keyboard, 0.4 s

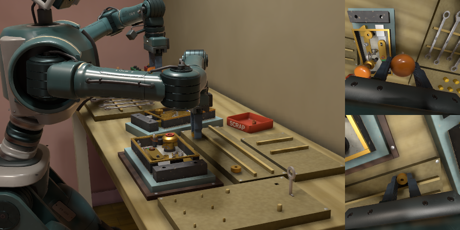R 54 440 1350, 0 100 -1, -22 1 98, 23. L -65 312 1610, -1 100 0, -32 0 95, 51. Base. Camera 460, -1 27 96, 100 3 0

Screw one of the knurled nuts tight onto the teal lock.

R> a31 r35 s22 q20 x11 L> x10
